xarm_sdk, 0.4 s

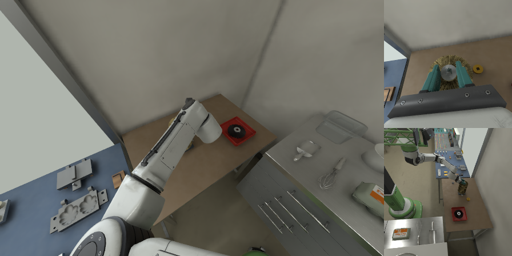R 890 -9 207, 82 5 -57, 6 -100 0, 39. Base. Head -31 50. Camera 508 155 648, 55 -33 -77, -52 -86 0
arm.set_servo_cartesian([890.0, -9.2, 207.3, 179.6, -55.0, 3.9])
arm.set_gripper_position(350)
base.move(0.0, 0.0, 0.0)
head.move(-31.0, 50.0)

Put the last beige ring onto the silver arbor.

arm.set_servo_cartesian([889.8, -9.0, 205.2, 179.7, -55.0, 3.9])
arm.set_gripper_position(504)
